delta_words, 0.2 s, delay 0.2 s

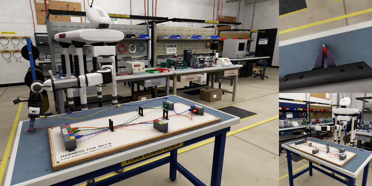R -581 413 894, -23 96 -13, -49 0 87, 11. Base. Camera 437, 0 25 97, 100 1 0

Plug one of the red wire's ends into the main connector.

R right 23 up 80 near 1 close 11 B500500500
